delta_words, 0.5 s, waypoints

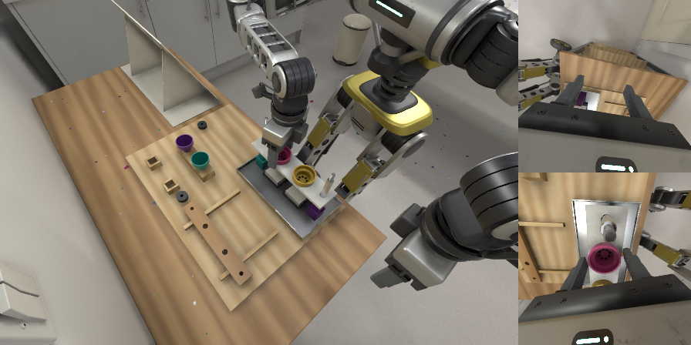R 66 471 376, 0 100 0, 57 0 82, 64. L 221 387 101, -1 100 0, -77 0 -64, 72. Base. Camera 1398, 2 83 56, 100 -3 0

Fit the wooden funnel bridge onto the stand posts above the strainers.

R left 7 up 23 away 8 tipaway 0 L left 25 down 6 away 8 tipaway 0 B500500500
